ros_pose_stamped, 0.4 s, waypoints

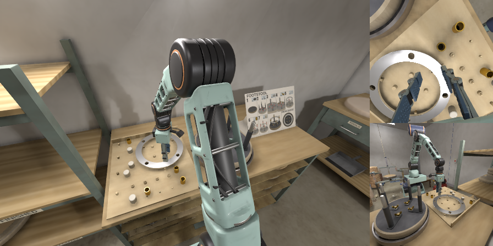R 501 44 95, 0 0 -100, -92 38 0, 52. Base. Camera 2 108 680, 75 -25 -61, -31 -95 0
pose: {position: {x: 0.5014, y: 0.0441, z: 0.0949}, orientation: {x: -0.556, y: 0.831, z: 0.000, w: 0.002}}
gripper: {position: 0.0519}
base: {forward: 0.0000, left: 0.0000, turn_left: 0.000}

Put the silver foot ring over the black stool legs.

pose: {position: {x: 0.4968, y: 0.1144, z: 0.0726}, orientation: {x: -0.563, y: 0.827, z: 0.000, w: 0.001}}
base: {forward: 0.0000, left: 0.0001, turn_left: 0.000}
